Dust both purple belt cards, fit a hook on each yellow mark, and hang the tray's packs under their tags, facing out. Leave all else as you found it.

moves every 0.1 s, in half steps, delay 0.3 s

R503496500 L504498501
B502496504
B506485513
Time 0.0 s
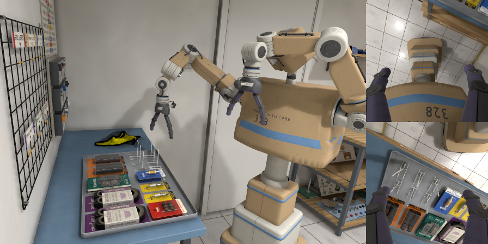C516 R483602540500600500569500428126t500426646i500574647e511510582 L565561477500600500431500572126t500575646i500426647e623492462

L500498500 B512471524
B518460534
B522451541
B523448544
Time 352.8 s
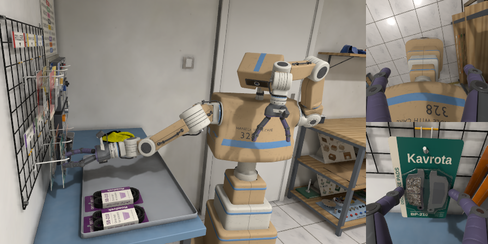C516 R405606458407513466466500594078t500452646i500547647e518565475 L599586492500600500401500487126t500575646i500426647e648515531

Rt500499500i500501500
Rt500497500i500503500
Rt500495500i500505500
Rt500490500i500510500
Rt500493500i500508500
hold
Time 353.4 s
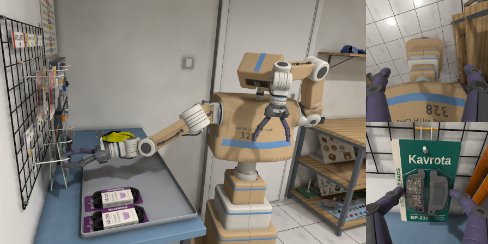C516 R405606458407513466466500594083t500449646i500549647e518565475 L599586492500600500401500487126t500575646i500426647e648515531

hold
hold
hold
R501498501
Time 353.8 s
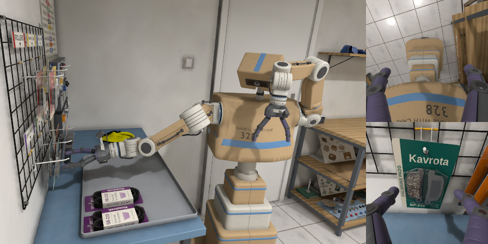C516 R405606458407513466466500594099t500442646i500557647e518565475 L599586492500600500401500487126t500575646i500426647e648515531

hold
hold
R504496504
R509498505
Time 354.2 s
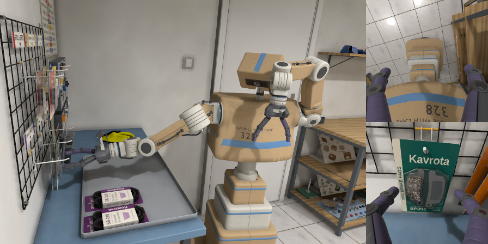C516 R405606458407513466466500594099t500442646i500557647e518565475 L599586492500600500401500487126t500575646i500426647e648515531

R517498507
R533498514e522494496
R549498517501500499500e532484497
R558500519504500490500
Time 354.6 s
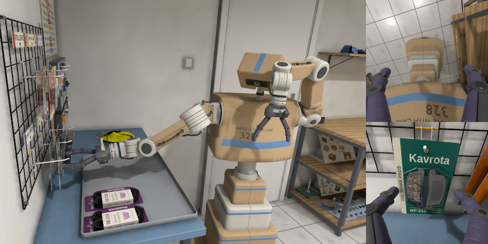C516 R406606458407513466466500594099t500442646i500557647e519565474 L599586492500600500401500487126t500575646i500426647e648515531

R560506516506500481500
R553514510511502470500
R541518502515502462500e506412529
R535522496517500454500
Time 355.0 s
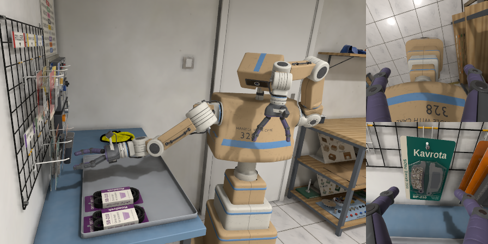C516 R416607461408518466465501594099t500442646i500557647e527559475 L599586492500600500401500487126t500575646i500426647e648515531

R531524493518500449500
R532524488520498448500
R531524490520498448500
R529526491518500447500e445464534
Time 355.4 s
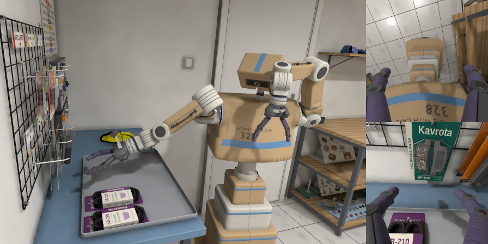C516 R425613461417547470467500594099t500442646i500557647e526541482 L599586492500600500401500487126t500575646i500426647e648515531

R528526493517500448500e437478529
R529526491518500449500e431494524
R528526490518500449500
R528528490520500448500
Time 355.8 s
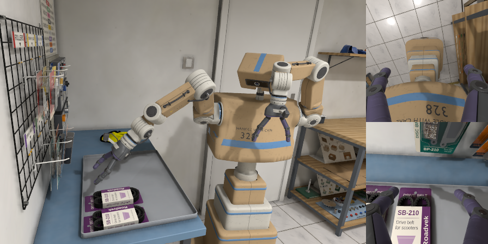C516 R432621458441578479466500594099t500441646i500557647e516533489 L599586492500600500401500487126t500575646i500426647e648515531

R528528493518500449500
R525524496516500455500
R520520496513500461500
R515512498510500474500
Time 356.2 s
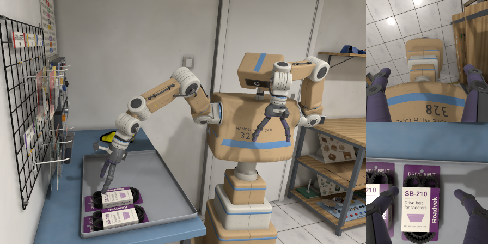C516 R438628456474596491466500594099t500441646i500557647e500537493 L599586492500600500401500487126t500575646i500426647e648515531

R510506501506500484500
R506502502502502491500
hold
hold
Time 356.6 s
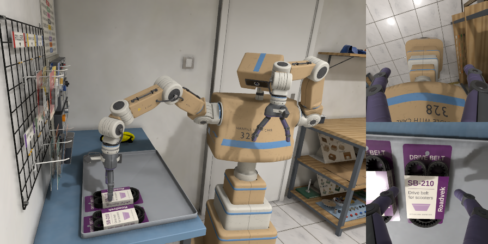C516 R442632455496600499466500594099t500441646i500557647e490543495 L599586492500600500401500487126t500575646i500426647e648515531

hold
R503504503500498500500
R503512503
R503522503499498501500
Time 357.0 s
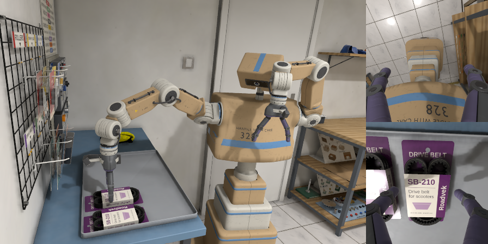C516 R443633455500600500466500594099t500441646i500557647e488545496 L599586492500600500401500487126t500575646i500426647e648515531

R502526504499498501500
R502518504
R502510504
R503502503
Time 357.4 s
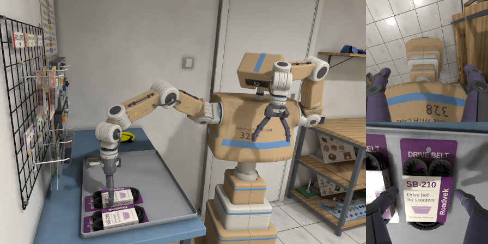C516 R443637455500600500465500594099t500441646i500557647e488548495 L599586492500600500401500487126t500575646i500426647e648515531

hold
hold
hold
Rt500506500i500496500
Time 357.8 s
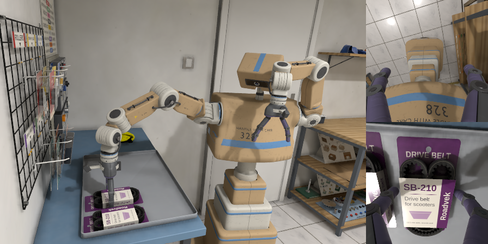C516 R443639455500600500465500594099t500441646i500557647e487549495 L599586492500600500401500487126t500575646i500426647e648515531

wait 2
Ri500496500
hold
Rt500497500i500496500
Ri500496500
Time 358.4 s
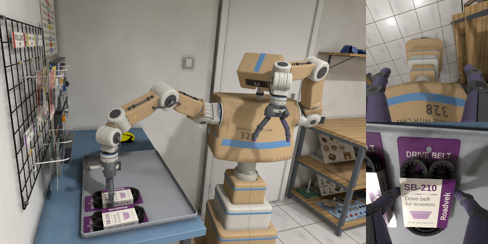C516 R443639455500600500465500594089t500447646i500552647e487549495 L599586492500600500401500487126t500575646i500426647e648515531

Rt500504500i500494500
Rt500516500i500480499
Rt500525498i500467495
R502492504t500526498i500463494
R502484504t500528497i500460492
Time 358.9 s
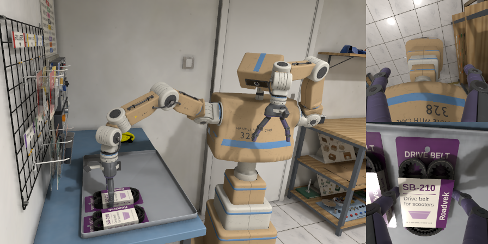C516 R443639455500600500465500594084t500448646i500549647e487549495 L599586492500600500401500487126t500575646i500426647e648515531

R503470503
R503456500497500503500t500528496
R504444496496500510500
R502442491494500519500
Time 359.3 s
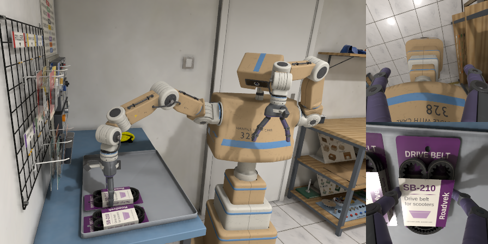C516 R443637455500600500465500594081t500449646i500547647e488547495 L599586492500600500401500487126t500575646i500426647e648515531

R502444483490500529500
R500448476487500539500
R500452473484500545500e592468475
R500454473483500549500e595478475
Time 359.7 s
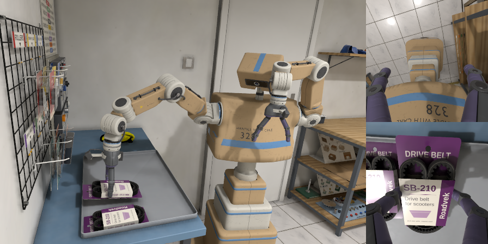C516 R442627453490599496465500594081t500450646i500548647e493541495 L599586492500600500401500487126t500575646i500426647e648515531

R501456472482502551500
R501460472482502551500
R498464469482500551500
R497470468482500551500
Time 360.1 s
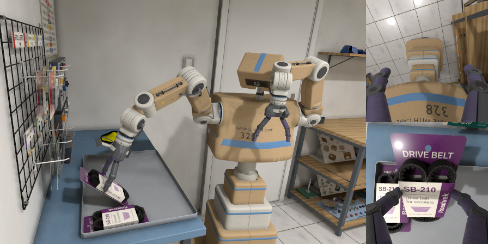C516 R441616445454587483465500594081t500450646i500548647e518532489 L599586492500600500401500487126t500575646i500426647e648515531

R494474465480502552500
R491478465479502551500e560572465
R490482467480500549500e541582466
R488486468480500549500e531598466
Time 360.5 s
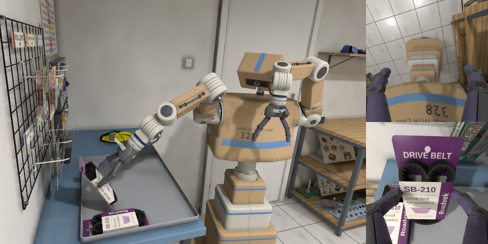C516 R439609438425561474466499594081t500450646i500548647e536541482 L599586492500600500401500487126t500575646i500426647e648515531

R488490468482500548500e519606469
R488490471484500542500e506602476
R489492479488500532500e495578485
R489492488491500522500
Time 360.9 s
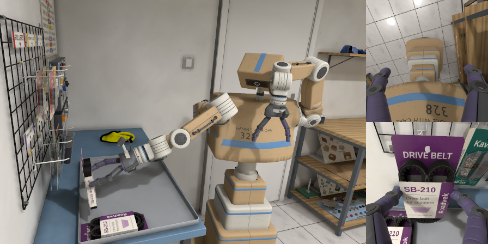C516 R436606431411531468466500594081t500450646i500548647e542553477 L599586492500600500401500487126t500575646i500426647e648515531

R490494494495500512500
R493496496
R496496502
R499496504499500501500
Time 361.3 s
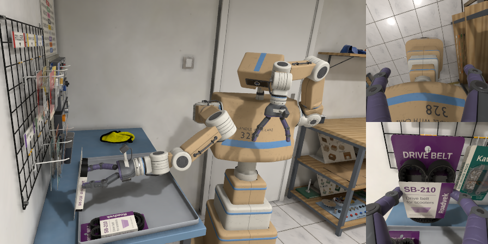C516 R433605426406510466466500594081t500450646i500548647e542570473 L599586492500600500401500487126t500575646i500426647e648515531

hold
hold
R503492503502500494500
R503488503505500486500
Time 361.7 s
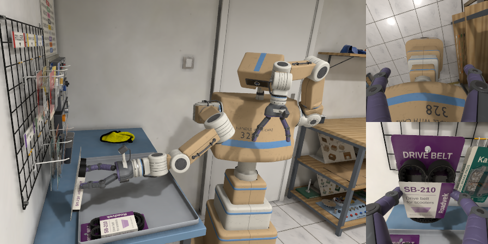C516 R432605426406509466466500594081t500450646i500548647e541571473 L599586492500600500401500487126t500575646i500426647e648515531

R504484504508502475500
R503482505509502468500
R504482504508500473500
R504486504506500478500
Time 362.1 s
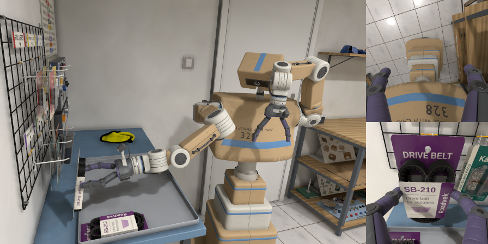C516 R432604426407519467467500594081t500450646i500548647e541564474 L599586492500600500401500487126t500575646i500426647e648515531

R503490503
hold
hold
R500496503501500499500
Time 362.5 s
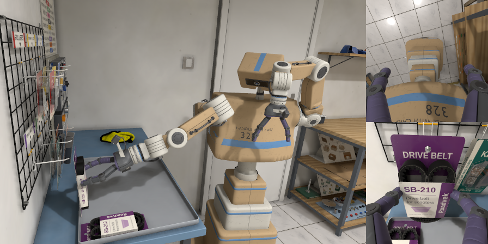C516 R433602426412535469467501594081t500450646i500548647e539554476 L599586492500600500401500487126t500575646i500426647e648515531

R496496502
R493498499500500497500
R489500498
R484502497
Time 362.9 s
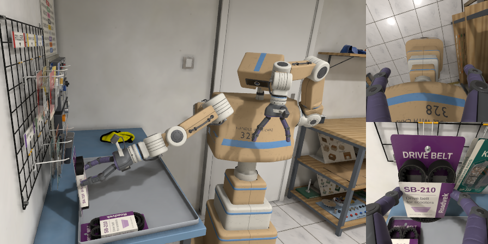C516 R432602426412536469467501594081t500450646i500548647e538554476 L599586492500600500401500487126t500575646i500426647e648515531

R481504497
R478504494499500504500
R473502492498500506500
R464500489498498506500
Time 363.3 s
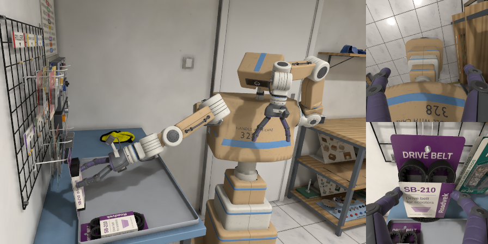C516 R428604425412537469467501594081t500450646i500548647e534555475 L599586492500600500401500487126t500575646i500426647e648515531

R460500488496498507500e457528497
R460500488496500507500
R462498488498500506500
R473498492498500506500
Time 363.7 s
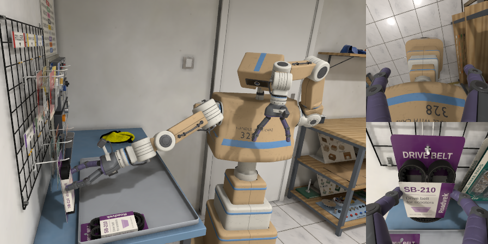C516 R422605422411533468467501594081t500450646i500548647e529559474 L599586492500600500401500487126t500575646i500426647e648515531

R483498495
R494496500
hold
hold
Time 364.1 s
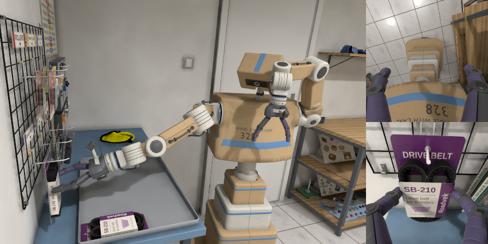C516 R414606419410529468467502595081t500450646i500548647e521566474 L599586492500600500401500487126t500575646i500426647e648515531

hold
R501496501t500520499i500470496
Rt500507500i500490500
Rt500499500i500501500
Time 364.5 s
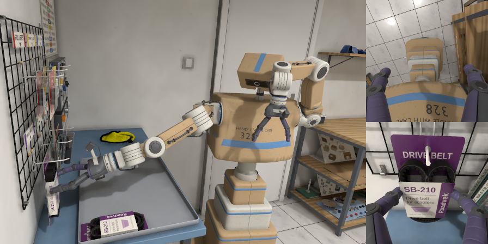C516 R414606419410529468467502594081t500450646i500548647e520566474 L599586492500600500401500487126t500575646i500426647e648515531

Rt500497500i500503500
Rt500496500i500504500
Rt500493500i500507500
Rt500495500
